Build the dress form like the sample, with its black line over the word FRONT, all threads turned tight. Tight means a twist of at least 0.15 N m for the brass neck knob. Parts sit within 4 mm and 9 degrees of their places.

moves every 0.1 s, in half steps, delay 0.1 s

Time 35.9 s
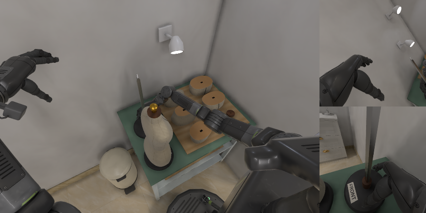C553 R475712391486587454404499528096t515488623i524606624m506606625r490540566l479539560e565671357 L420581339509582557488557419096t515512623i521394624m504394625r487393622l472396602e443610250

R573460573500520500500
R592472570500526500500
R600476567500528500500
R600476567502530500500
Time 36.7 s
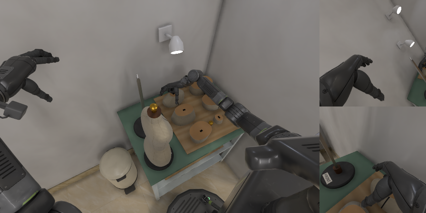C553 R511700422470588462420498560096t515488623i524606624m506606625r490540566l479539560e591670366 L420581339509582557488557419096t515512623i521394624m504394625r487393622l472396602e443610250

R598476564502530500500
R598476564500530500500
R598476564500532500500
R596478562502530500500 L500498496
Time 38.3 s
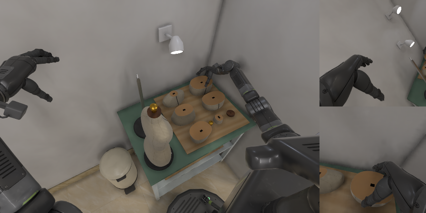C553 R566701461455588488469497595096t515488623i524606624m506606625r490540566l479539560e613662368 L420581339509582557488557419096t515512623i521394624m504394625r487393622l472396602e443610250

hold
R498496498
R496496496
R496496496
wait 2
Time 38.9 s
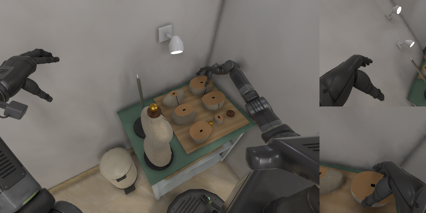C553 R566701461455588488469497595096t515488623i524606624m506606625r490540566l479539560e613662368 L420581339509582557488557419096t515512623i521394624m504394625r487393622l472396602e443610250

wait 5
Rt500496499i500506498m500503499r500500502
Rt497488494i499514492m499510494r499504520l501498507
Rt501481488i498517489m498518488r496532545l498511533
Rt500481486i498518487m498518486r495572542l493549544
Rt505487490i498513488m498511491r498580521l489583519
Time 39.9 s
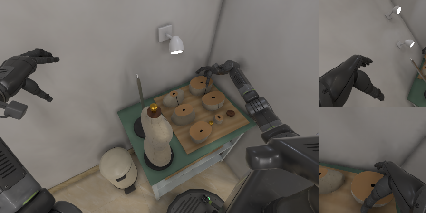C553 R566701461455588488469497595096t514473615i522619618m505619617r488553600l479540581e613662368 L420581339509582557488557419096t515512623i521394624m504394625r487393622l472396602e443610250

Rt504493494m499508493r501556498l492573495
Rl497543478
Rt498499498r501513493
Rl500505494
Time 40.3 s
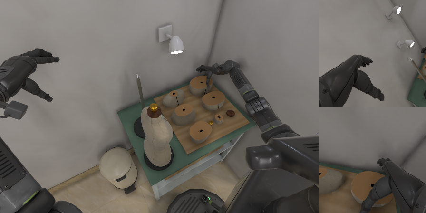C553 R566701461455588488469497595096t518463607i521630608m504630608r487623609l469622587e613662368 L420581339509582557488557419096t515512623i521394624m504394625r487393622l472396602e443610250

Rr500506496
R500502498t499502500i500499501r500499501l501499501
R500520496t500504502i500496502m500499500
R500536496t500502502i500498501m500498502
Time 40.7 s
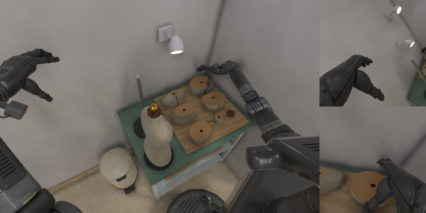C553 R566702461455588488469497595096t515464607i521629608m504630608r487630605l470624585e613662368 L420581339509582557488557419096t515512623i521394624m504394625r487393622l472396602e443610250

R500546496t500503503i500497502m500499501
R500542496t500507505i500496503m500498501
R500532496t500499499i500501500m500500501l500501498
R502520496t500498498m500500501l500501500
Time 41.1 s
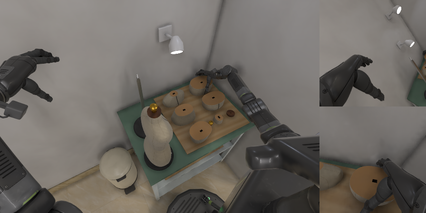C553 R566711461454588488469497595096t515469611i521625611m504628609r488628607l470623585e610664368 L420581339509582557488557419096t515512623i521394624m504394625r487393622l472396602e443610250

R500508498t500496498m500500501l500500501
Ri500500499
hold
R500496496
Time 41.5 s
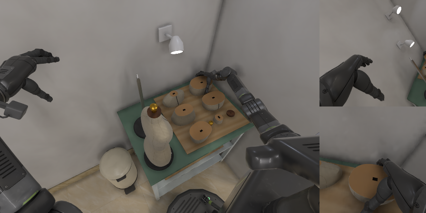C553 R566713461454588488469496595096t515466609i521627609m504628610r488628607l470623586e609665368 L420580339509582557487557419096t515512623i521394624m504394625r487393622l472396602e443610250

Rl500501499
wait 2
Rt500504503i500499502m500496503r500496503l501496505
Rt500510508i500493507m500490508r500491508l502491510
Rt500513508i500490508m500488509r500488509l502489511
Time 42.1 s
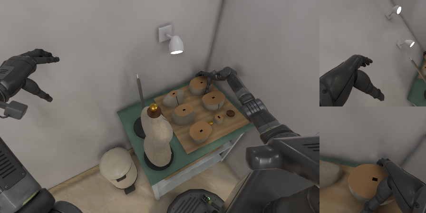C553 R566713461455588488469497595096t515466609i521627609m504627611r488628607l470623586e609665368 L420581339509582557488557419096t515512623i521394624m504394625r487393622l472396602e443610250

Rt500510506i500487509m500488508r500488509l500498502
Rt500503503i500487509m500501499r500498501l499503497
Rt499494496i500492506m500500499r500499500l500502498
Rt499499498i500498499m500497500r500496501l500499501
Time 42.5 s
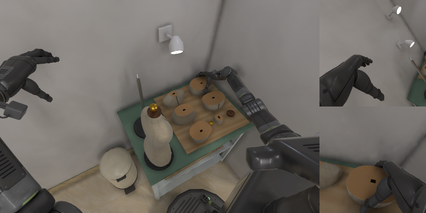C553 R566712461455588489469496595096t516476616i521616619m504618619r488618616l471617592e609664368 L420580339509582557487557419096t515512623i521394624m504394625r487393622l472396602e443610250

Rt499499498i499499498r500499501l501499501
Rt499506503i499497500m500493504
Rt499505503r500499500l500499501
Ri500496502r500498501l500499501
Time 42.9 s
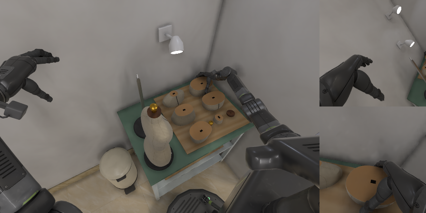C553 R566713461455588488469497595096t516474615i521614618m504616619r488617616l472618592e609665368 L420581339509582557488557419096t515512623i521394624m504394625r487393622l472396602e443610250

Rt500504501i500495502m500494502
Rt500505502i500495502m500494502l500499501
Rt500506502i500495502m500494502r500499500
Rt500505502i500494502m500494502r500499501l500499501
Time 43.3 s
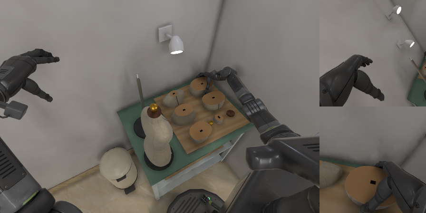C553 R566713461455588488469496595096t516478617i521611620m504613621r488615617l472617593e609665368 L420580339509582557487557419096t515512623i521394624m504394625r487393622l472396602e443610250

R496498496500502500500t499506502i500493503m500493502l500499501
R487496489500510500500t499506503i500491504
R479496483498518500500t498507503m500492502r500497501
R477496481498518500500t499510504i500490504m500490503r500496501l500499501
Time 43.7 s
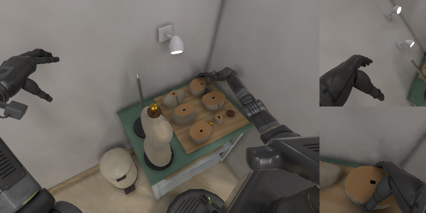C553 R565713460454588490472496596096t516479618i521610621m504613622r488615618l472615594e611666366 L420581339509582557488557419096t515512623i521394624m504394625r487393622l472396602e443610250

R479498483500514500500t500513504m500490503
R487498489500508500500
Rt500515504i499488503r500499501l500499501
Rt499515505i499486504m500490502
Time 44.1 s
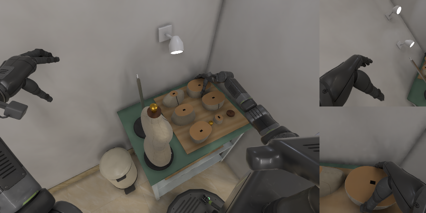C553 R561713458453588495482496598096t517479618i522611622m504612623r488613618l472615595e614671362 L420580339509582557487557419096t515512623i521394624m504394625r487393622l472396602e443610250

hold
Rt498516505i498485504m501489502r500496501l497505496
Rr500497501l496503497
Rt499517505i499486504l496503497
Rl498503497
Rm500489502
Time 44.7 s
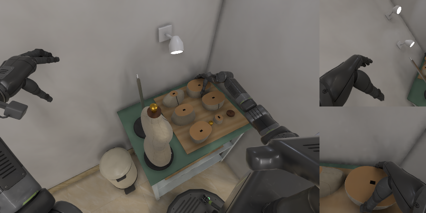C553 R561713458453588495482496598096t517479618i521609622m504612623r487613618l469615594e614671362 L420581339509582557488557419096t515512623i521394624m504394625r487393622l472396602e443610250

hold
Ri499488504l499504496
hold
hold
hold
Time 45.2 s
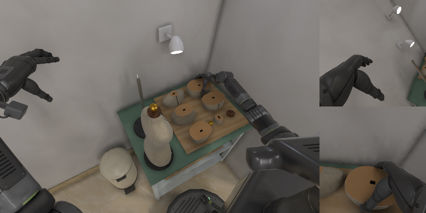C553 R561713458453588495482496598096t517479618i521610622m504612623r487613618l468620590e614671363 L420581339509582557488557419096t515512623i521394624m504394625r487393622l472396602e443610250

R500480496
R500462496
R500448498
R500450498
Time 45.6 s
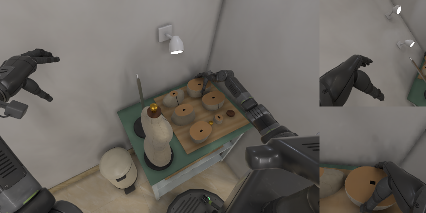C553 R561709458454588494482497598096t516478618i521610622m503611623r487612619l467621589e615670363 L420581340509582557488557419096t515512623i521394624m504394625r487393622l472396602e443610250

R500468498
R500486498
hold
hold
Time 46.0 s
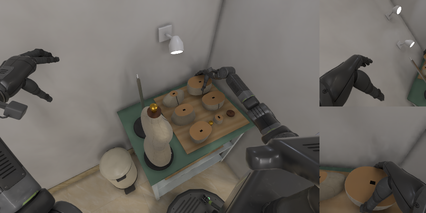C553 R561704458454588494482497598096t516478618i521610622m503611623r487612619l467621589e617668363 L420580339509582557488557419096t515512623i521394624m504394625r487393622l472396602e443610250

R500468498
R498438494e517480509
R497408486e527472510
R492398471500498500500
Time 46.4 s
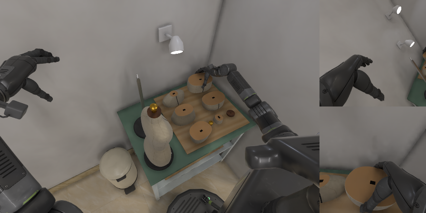C553 R561697457453588495482497598096t516478618i521610622m503611623r487612619l467621589e618666364 L420581340509582557487557419096t515512623i521394624m504394625r487393622l472396602e443610250

R485390455500496500500
R480392441500494500500
R476396432500492502500
R474402430500492502500
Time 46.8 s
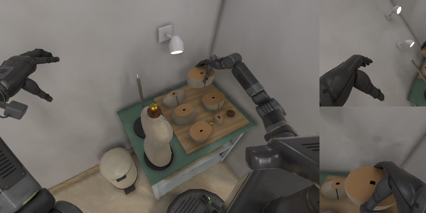C553 R558675448454588494479496598096t516478618i521610622m503611623r487612619l467621589e625661365 L420580339509582557487557419096t515512623i521394624m504394625r487393622l472396602e443610250

R475400428500494502500
R475398428500494500500
R474396430500494500500
R478396432500492500500
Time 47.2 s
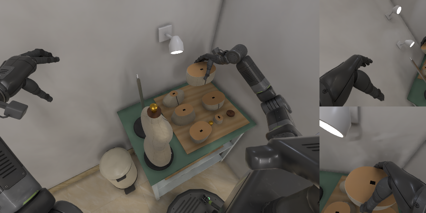C553 R552655433454588492475496597096t516478618i521610622m503611623r487612619l467621589e629656366 L420581339509582557487557419096t515512623i521394624m504394625r487393622l472396602e443610250

R480396435500494502500
R480394435500494502500
R482394437
R484390437500496500500
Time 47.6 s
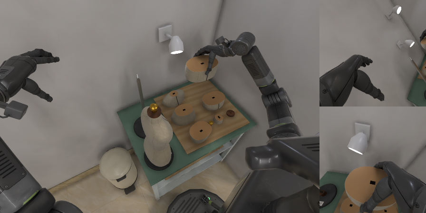C553 R548634420454588490471495596096t516478618i521610622m503611623r487612619l468621589e627648370 L420581339509582557488557419096t515512623i521394624m504394625r487393622l472396602e443610250

R484392439500496500500
R484390441500496500500e458440527
R480392441500496502500e469426522
R472394440500496502500e471416518
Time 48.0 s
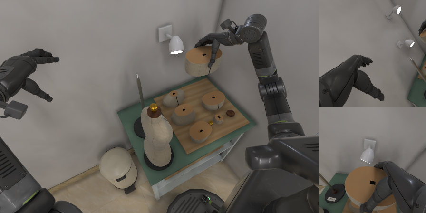C553 R544613408454588489469496595096t516478618i521610622m503611623r487612619l467621589e619637376 L420581339509582557488557419096t515512623i521394624m504394625r487393622l472396602e443610250

R458404443e461416516
R439416446502496500500e449420513
R417440453e445430509
R402466464500496502500e437448506
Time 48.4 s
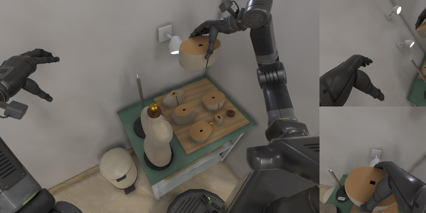C553 R534595397454588489467495594096t516478618i521610622m503611623r487612619l468621589e611620379 L420581339509582557488557419096t515512623i521394624m504394625r487393622l472396602e443610250

R395488473500496502500e428474505
R391502479e424484503
R389510481502498502500e418494501
R389512483e416494495
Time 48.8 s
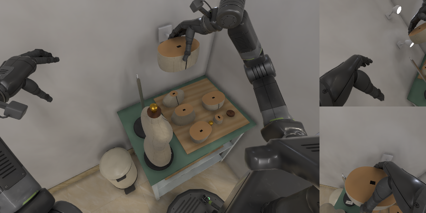C553 R512594392454588487465495594096t516478618i521610622m503611623r487612619l468621589e597612380 L420581339509582557488557419096t515512623i521394624m504394625r487393622l472396602e443610250

R387516483e410494490
R385510483e413488484
R387522483e411498480
R393514485e415492477
